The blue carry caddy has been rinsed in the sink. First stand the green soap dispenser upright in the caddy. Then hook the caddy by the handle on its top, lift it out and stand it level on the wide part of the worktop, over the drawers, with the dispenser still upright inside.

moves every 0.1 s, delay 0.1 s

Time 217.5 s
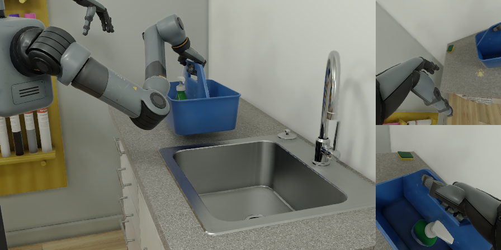C520 R499592628489599505583506555000t594569575i525545565m506540565r487534557e473590532 L414551666500600500437500422096t517513622i529394623m506393625r482393621e309515652

R478496551501499500500
R479496550
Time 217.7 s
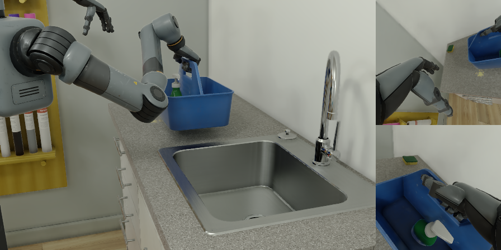C520 R495592639489599505583506555000t594569575i525545565m506540565r487534557e472588542 L413551666500600500437500422096t517513622i529394623m506393625r482393621e309515652

R479497550
R480498546501500500500
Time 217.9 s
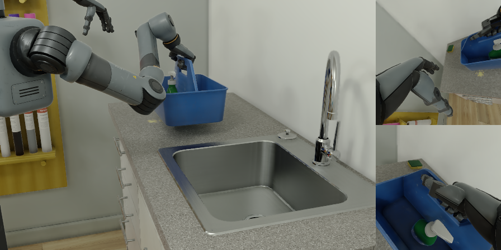C520 R489592653489599505583506556000t594569575i525545565m506540565r487534557e468583555 L413551666500600500437500422096t517513622i529394623m506393625r482393621e309515652

R481500542
R485503533
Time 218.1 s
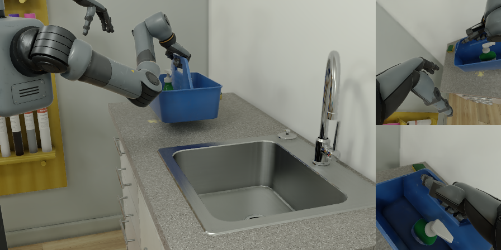C520 R486593660489599506583506556000t594569575i525545565m506540565r487534557e466582559 L413551666500600500437500422096t517513622i529394623m506393625r482393621e309515652

R490506523501500500500
R494510513
